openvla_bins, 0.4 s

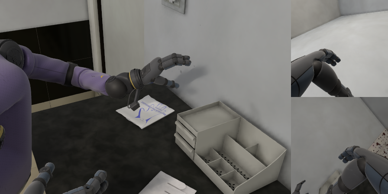R -119 129 501, 39 -43 82, 92 12 -38, 83, tips 17 -11 104, 26 92 107, 7 92 107. L 103 -70 905, 97 8 22, -21 67 71, 83, tips 17 11 104, 26 -92 107, 7 -92 107. Camera 1435, 1 -85 -52

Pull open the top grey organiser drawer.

128 128 128 128 128 128 255 128 128 128 128 128 128 128 128 128 137 162 130 213 140 160 255 128 128 128 128 128 128 128 128 128
